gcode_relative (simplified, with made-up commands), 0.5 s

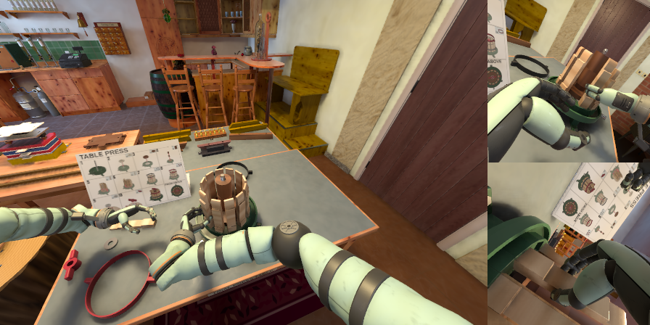R 466 126 135, 71 -64 -31, 67 74 -2, 25, tips 12 19 104, 19 56 105, 6 57 105. L 428 319 141, -48 -85 -22, -87 49 1, 42, tips 13 -12 104, 20 -66 105, 5 -67 106. Base. Head 0 32. Camera 134 -9 630, 78 0 -62, 0 -100 -1

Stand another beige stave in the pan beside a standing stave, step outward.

T1 G91 G1 X0.2 Y-1.2 Z-0.1 A0.7 B0.4 C0.2 S10.0
T1 M100 (thumb) -1.1 -3.0 1.8
T1 M100 (index) 0.5 2.0 1.0
T1 M100 (middle) 0.5 1.2 0.2
T2 G91 G1 X-0.2 Y0.4 Z0.0 A0.0 B0.0 C0.0 S44.0
T2 M100 (thumb) -0.1 1.1 0.0
T2 M100 (index) 0.0 -1.8 0.0
T2 M100 (middle) 0.1 -2.1 -0.1
